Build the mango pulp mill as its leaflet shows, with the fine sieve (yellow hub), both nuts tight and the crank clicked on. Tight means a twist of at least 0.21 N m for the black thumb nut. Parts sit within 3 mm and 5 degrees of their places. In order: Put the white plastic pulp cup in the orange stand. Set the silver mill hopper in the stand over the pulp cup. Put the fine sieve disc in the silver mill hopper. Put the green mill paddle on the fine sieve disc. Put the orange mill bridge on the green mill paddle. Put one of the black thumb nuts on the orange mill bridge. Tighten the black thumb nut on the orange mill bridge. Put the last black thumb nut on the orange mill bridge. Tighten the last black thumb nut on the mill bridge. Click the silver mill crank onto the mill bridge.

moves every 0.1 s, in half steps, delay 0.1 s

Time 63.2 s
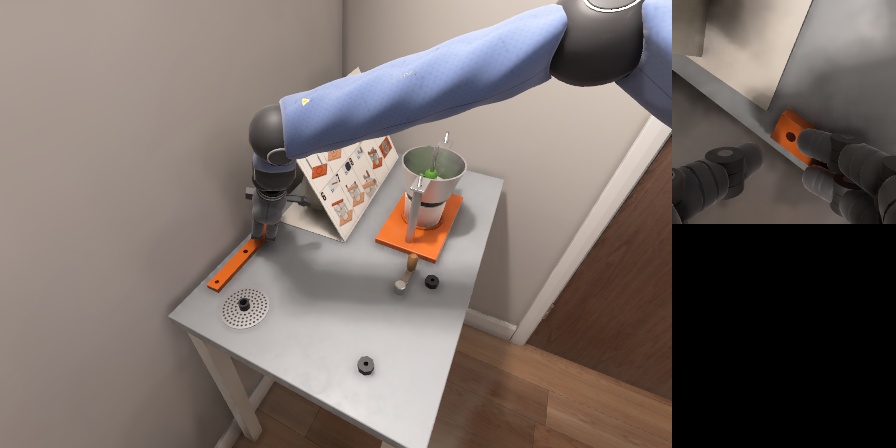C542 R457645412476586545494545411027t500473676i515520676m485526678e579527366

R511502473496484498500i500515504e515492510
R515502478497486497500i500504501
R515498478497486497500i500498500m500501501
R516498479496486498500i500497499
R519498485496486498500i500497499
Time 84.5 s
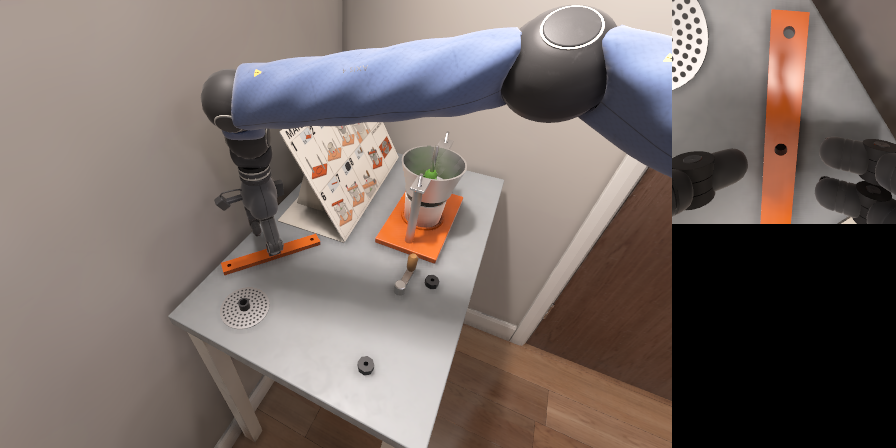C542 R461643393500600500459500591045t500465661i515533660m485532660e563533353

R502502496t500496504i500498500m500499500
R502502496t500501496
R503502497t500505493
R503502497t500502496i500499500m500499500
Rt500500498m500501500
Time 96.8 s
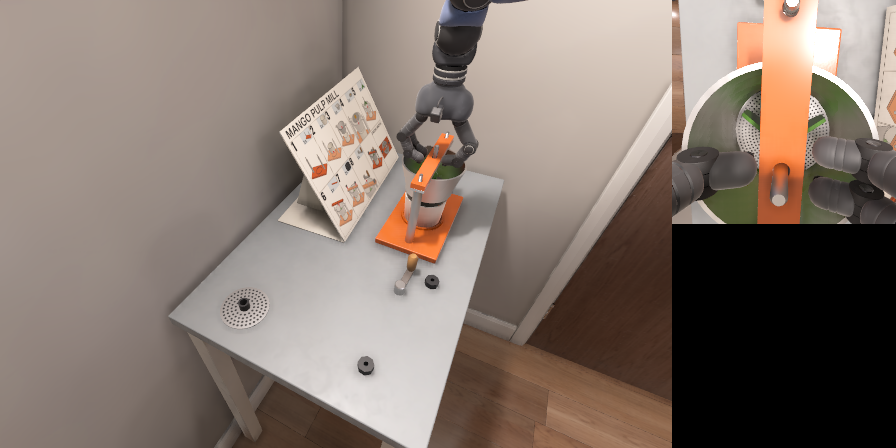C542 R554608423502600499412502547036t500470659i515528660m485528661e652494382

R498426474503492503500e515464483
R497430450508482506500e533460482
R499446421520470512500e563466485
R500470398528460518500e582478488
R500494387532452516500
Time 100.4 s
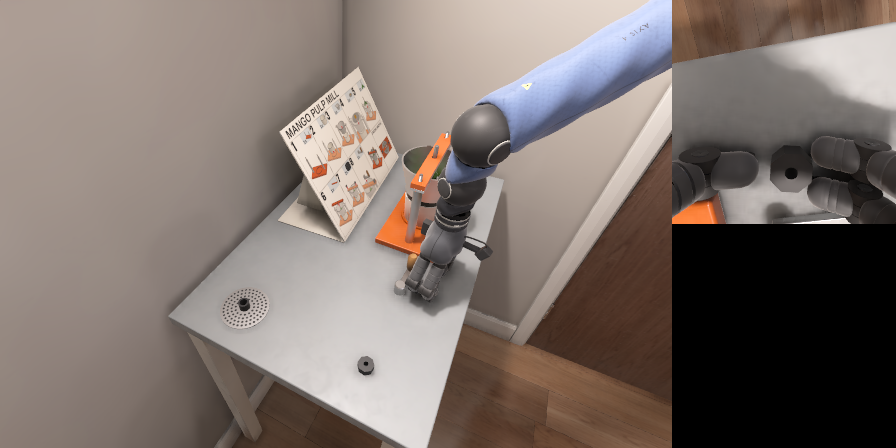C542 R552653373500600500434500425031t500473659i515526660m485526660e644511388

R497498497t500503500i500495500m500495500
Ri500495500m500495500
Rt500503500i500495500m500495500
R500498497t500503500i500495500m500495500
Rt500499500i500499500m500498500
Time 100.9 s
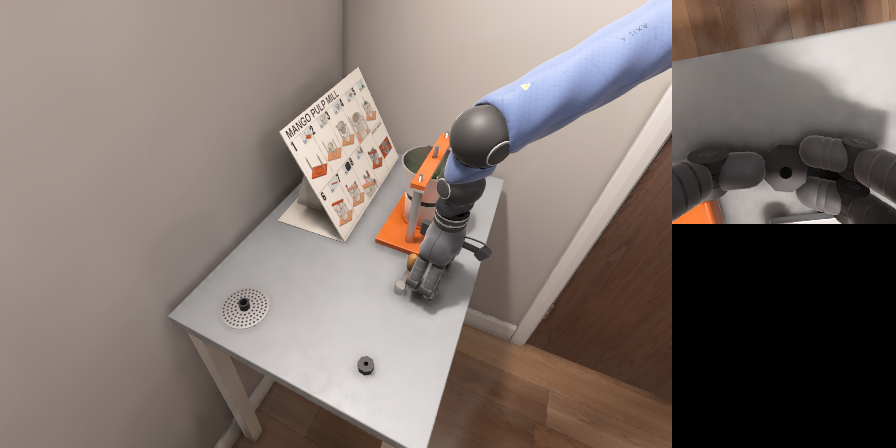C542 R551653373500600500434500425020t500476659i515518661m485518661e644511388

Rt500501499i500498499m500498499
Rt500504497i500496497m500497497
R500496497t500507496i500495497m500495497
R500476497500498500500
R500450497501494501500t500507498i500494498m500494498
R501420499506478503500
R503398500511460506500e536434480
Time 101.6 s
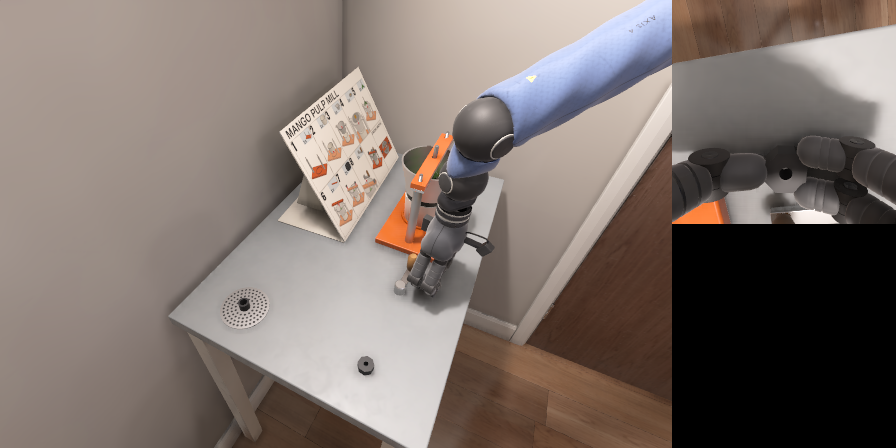C542 R551647373499600501437500422018t500478657i515518660m485518660e648506386

R504386504520444512500e554422473
R505382509527432513500e569424471
R507388513534428512500e576448478
R508396517535428508500e581480489
R509404524537426501500e574484488
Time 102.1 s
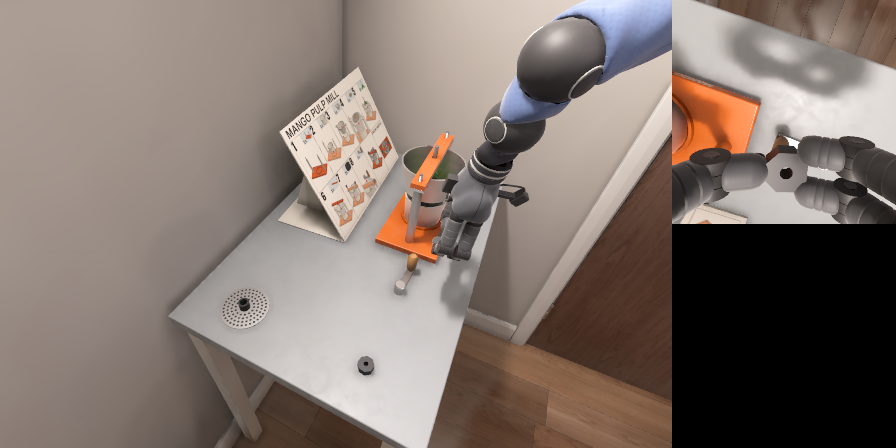C542 R553617376483597519490518402018t500478658i515518660m485518660e666489380

R509406530537426495500e564472480
R509410536534426487500e552464476
R512416541530426480500e543466476
R513424548526428475500e539472477
R513428554523430472500e532474478
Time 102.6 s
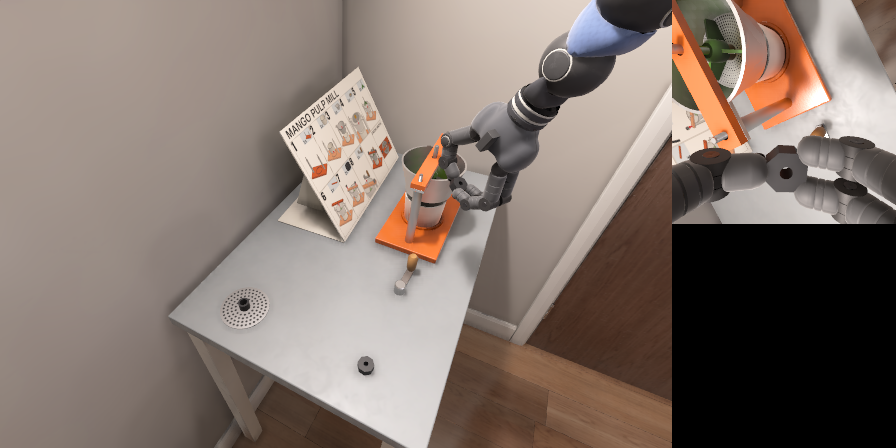C542 R556593387475591531557540429018t500478658i515518660m485518660e680480373

R514436558523430472500e526478481
R515444563522432474500e522482485
R517454570518434472500e514486489
R517462573512436469500e500488492
R519472575508436468500e489488494
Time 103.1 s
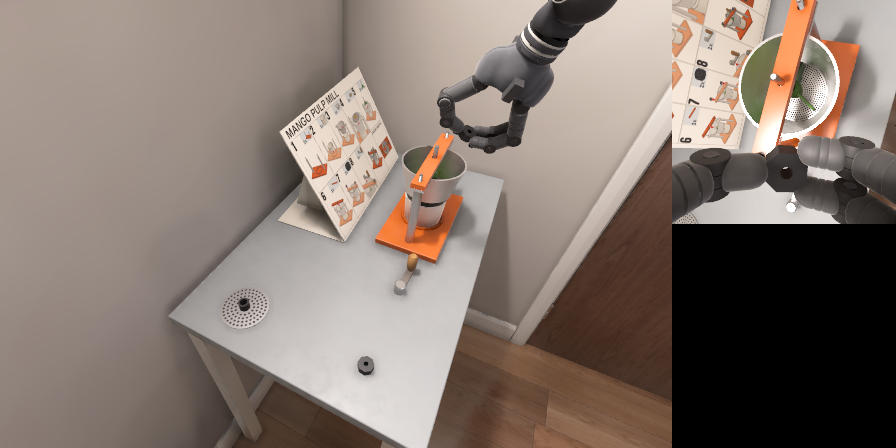C542 R560578405478592531595527486018t500478658i515518660m485518660e684474369

R519482578501438469500e473490498
R518492580495440469500t500505498i500493496m500493496e458490502
R518506582489440471500e440498507
R519518584485438473500e425502511
R521542583482438476500e412514518
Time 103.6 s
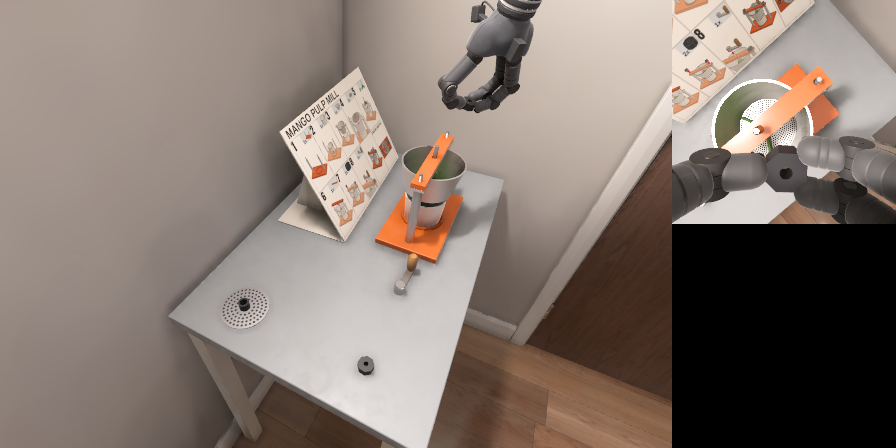C542 R566577427490598516590503542018t500478658i515518660m485518660e672471369

R518568577482436478500e400528523
R513578557486446486500e421548531
R505570528493464493500e468566539
R504546507499482499500e498560535
R504520499503494500500e505540523
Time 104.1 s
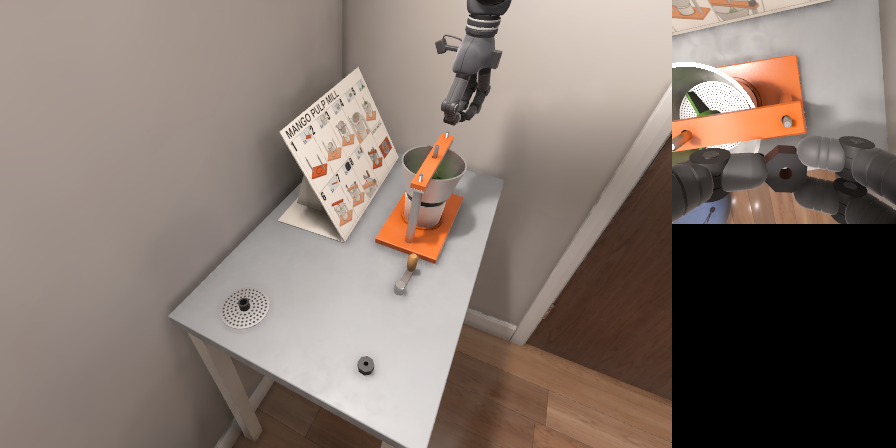C542 R569594441500600499563501578018t500478658i515518660m485518660e657480375

R500504494e501522513
Re494514508
R497500497
hold
hold
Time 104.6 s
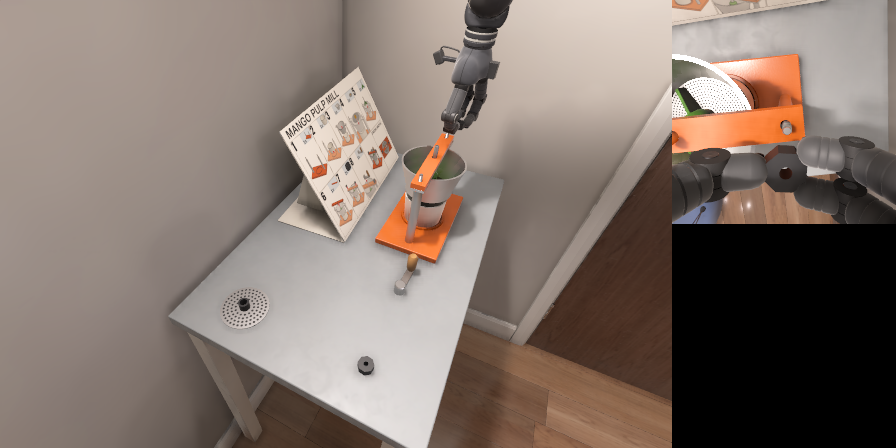C542 R570598441500600500561500579018t500478658i515518660m485518660e659485378

R500496497
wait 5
R499496496
hold
hold
R499498499
R489502505500504500500
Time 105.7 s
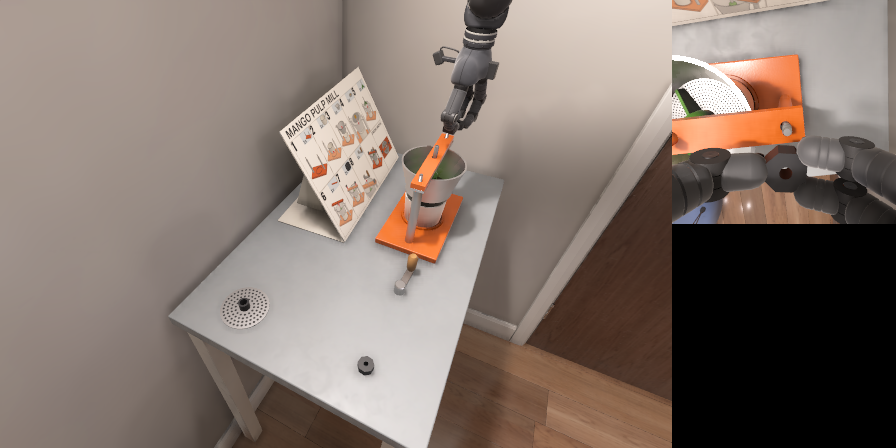C542 R569598442500600500561500579018t500478658i515518660m485518660e658485378

R481506512500510500500
R481510512500508500500
R489510505
hold
hold
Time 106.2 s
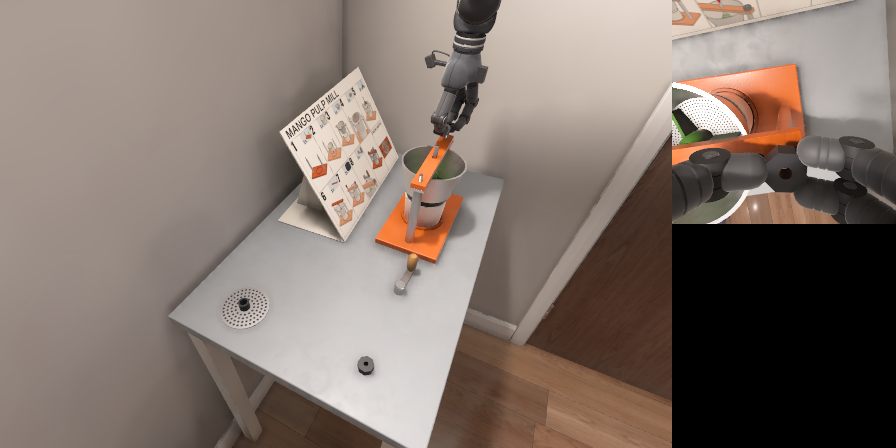C542 R566601444500600500565500576018t500478658i515518660m485518660e654487379

R500494497
hold
Rt500505499i500493496
hold
R500498497500502500500
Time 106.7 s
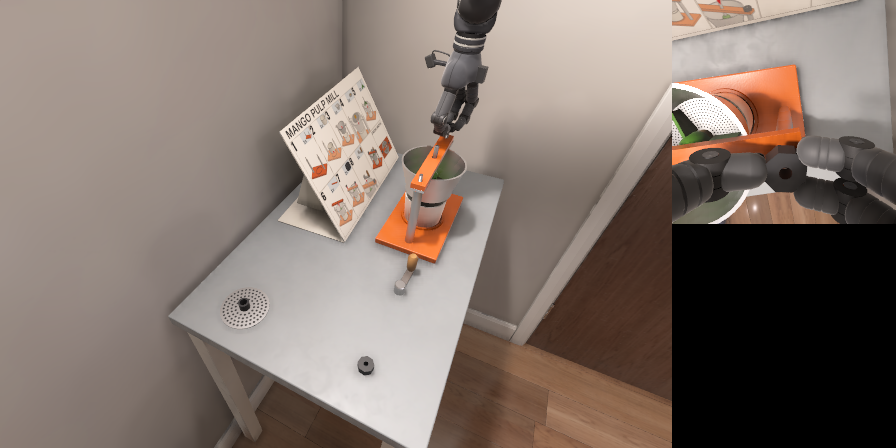C542 R566601444500600500565500576018t500478658i515518660m485518660e654487379

R499498499
R499500499
R499502499
R500506497
R500506497500502500500
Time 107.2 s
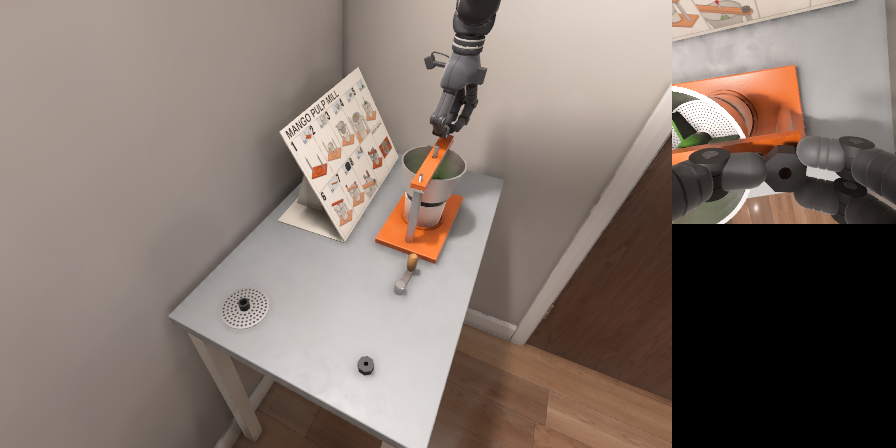C542 R566602445500600500565500576018t500478658i515518660m485518660e653488379

R500504497
hold
hold
hold
R500500497
R500502497
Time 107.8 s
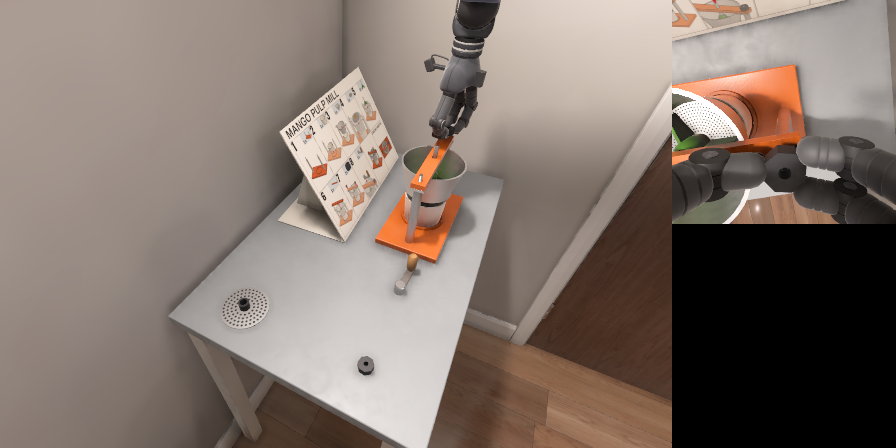C542 R566603445500600500566500575018t500477658i515518660m485518660e654489380

R500504497
R500502497
R500502497
R499500499500502500500
R499500499500518500500
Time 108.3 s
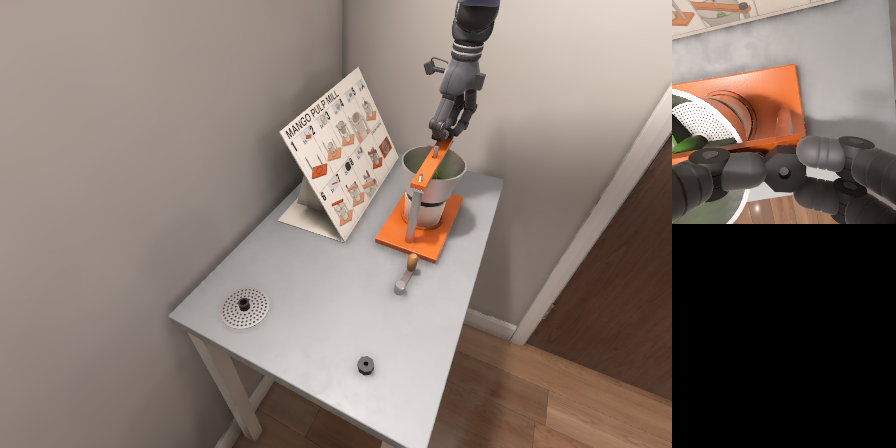C542 R566605445500600500566500575018t500477659i515517660m485518660e654490380

R497498497500540500500
R499498499500568500500
R499498499500592500500
R497498497499600501500
R496498498499600501500e500532514
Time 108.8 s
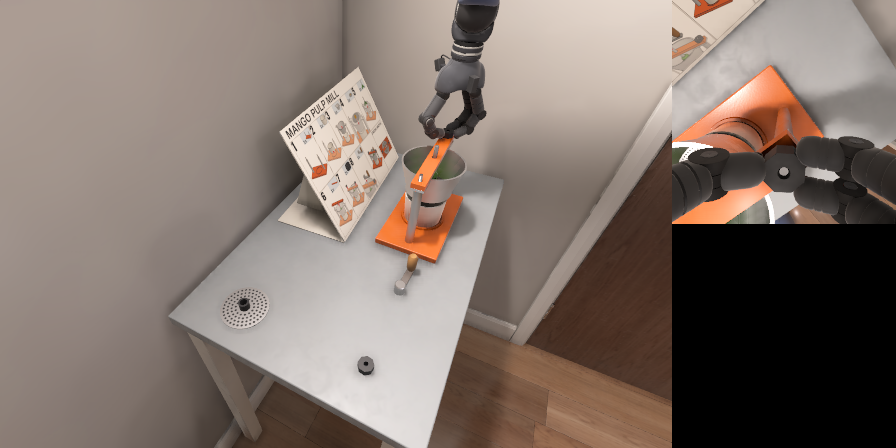C542 R566605444500600500598500518018t500477659i515518660m485518660e656496383

R496498498500598500500
R496498498500598500500
R497498500499598501500e500530511
R499498499499600501500
R496498498500600500500
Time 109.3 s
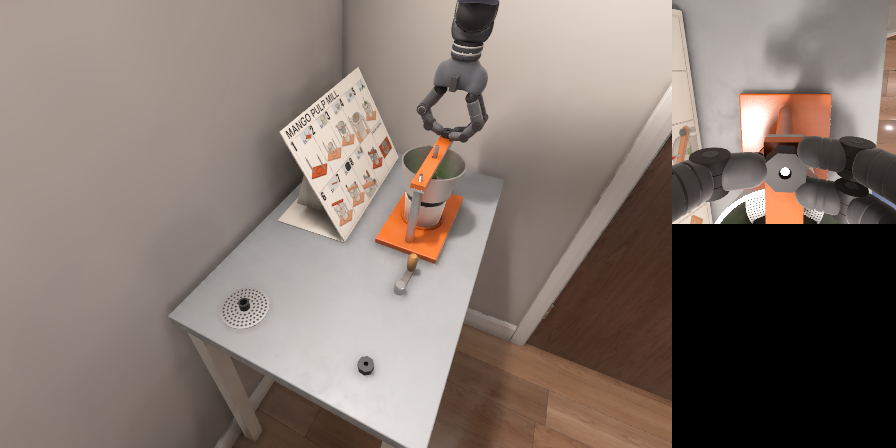C542 R566605445500600499580500440019t500477659i515518660m485519660e657501385

R496498498500598500500
R496498498500598500500e497524508
R496498498500598500500
R496498498500598500500e498522507
R496498498501596501500e497514506
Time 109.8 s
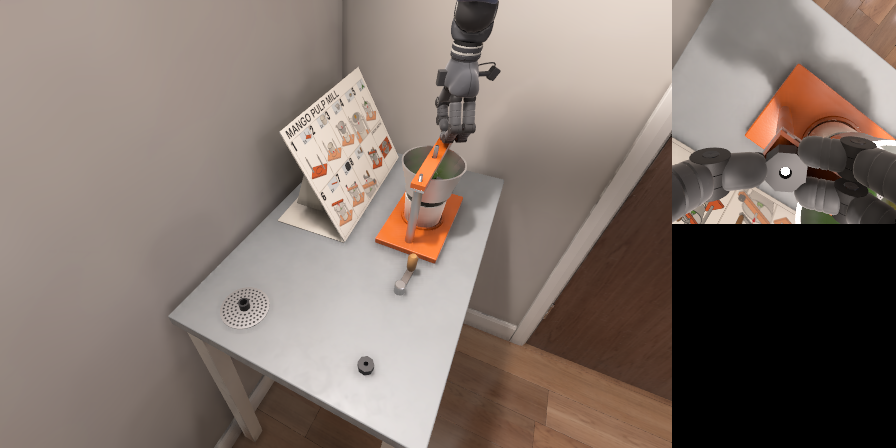C542 R566605445500600500491500400018t500478659i515519660m485518660e658507388

R496496498501596501500e497508503
R496496498499594501500e493506501
R496496498499594501500e490504501
R496496498500594500500e491508503
R496496498500594500500e491506503
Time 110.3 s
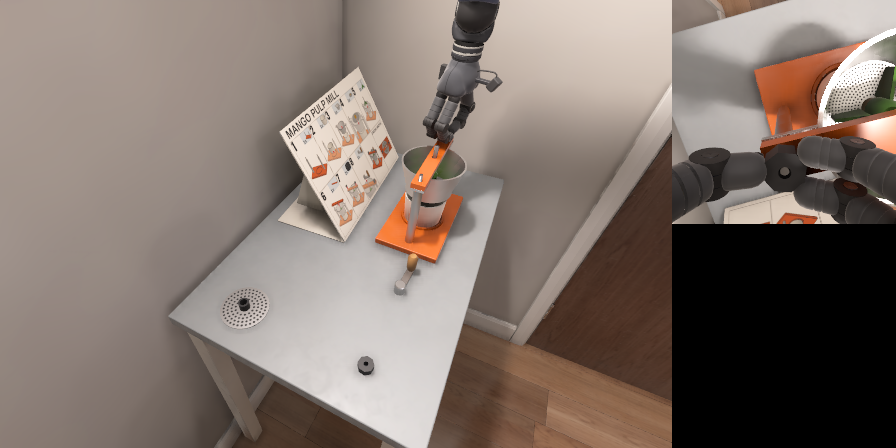C542 R566605444500600500417500444018t500477659i515518659m485518660e659508388

R497496500500594500500e490504501
R497496500500594500500e490504501
R497496500500594500500e493506501
R497496500500594500500e493504501
R497496500500594500500e494504500
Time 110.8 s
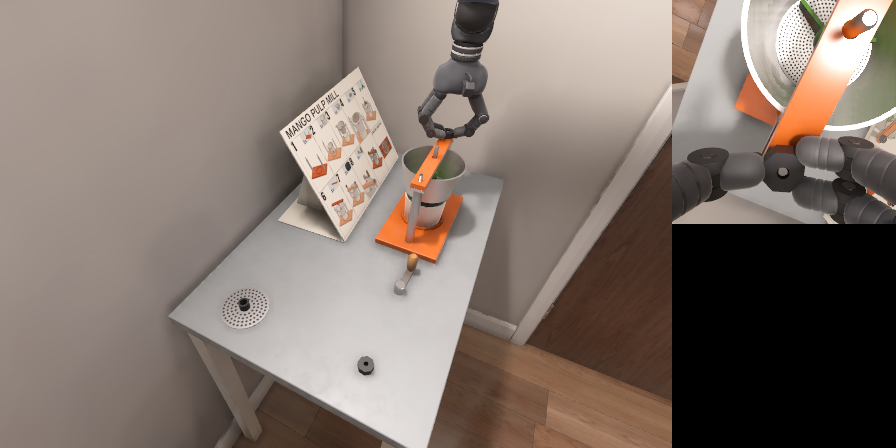C542 R566605444500600500404500528018t500476659i515517659m485517660e659508388

R497496500499594501500e493504501
R499496499499594501500e493504501
R497496497500594500500t500508497i500495498m500495498e493504501
R497496497500594500500e493506501
R497496497500592500500e493506501
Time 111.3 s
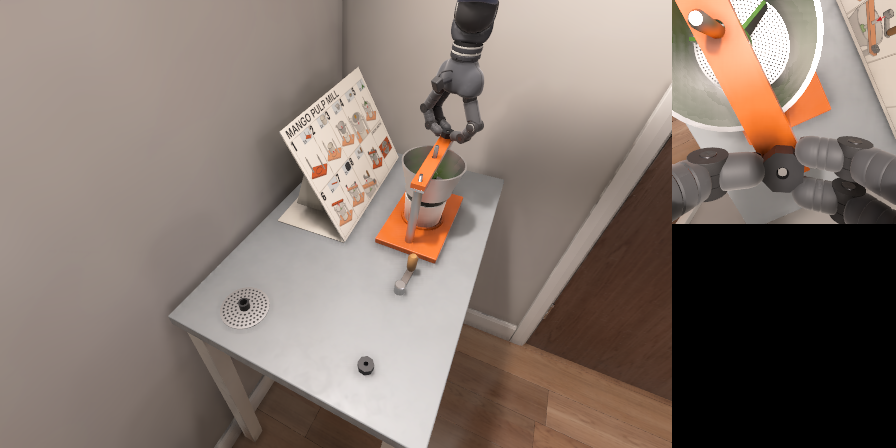C542 R566605445500600500453500588018t500476659i515517659m485517660e659508388

R497496497500564500500
R497496497500526500500
hold
hold
R497496497500498500500t500505498i500497498m500497498e490496498
